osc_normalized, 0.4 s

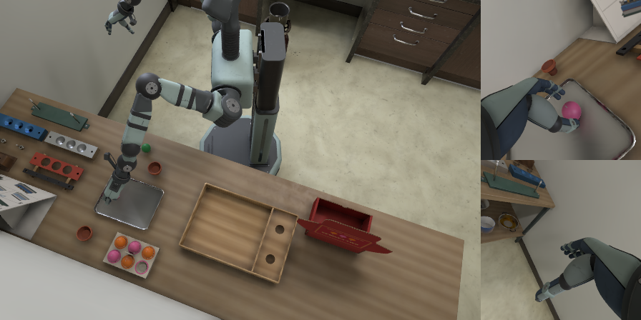R 539 -222 198, 0 0 -100, 100 1 0, 81, tips 13 -10 103, 18 89 104, 3 90 105, -11 90 102. L 529 472 49, 26 -13 -96, -42 -91 0, 52, tips 12 -7 104, 20 -72 105, 5 -72 105, -9 -34 55. Base. Camera 46 899 1354, -2 -40 -92, -100 1 2

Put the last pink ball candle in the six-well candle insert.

[0.000, 0.000, 0.000, 0.000, 0.000, 0.000, -1.00, 0.000, 0.000, 0.000, 0.000, 0.000, 0.000, 0.000, 0.000, 0.000, 0.000, 0.000, 0.000, -0.002, 0.000, -0.085, 0.000, 0.000, 0.000, -0.28, 0.000, 0.000, 0.000, 0.000, 0.000, 0.000, 0.000, 0.000, 0.000, 0.000, 0.000, 0.000, 0.000, 0.000, 0.000]
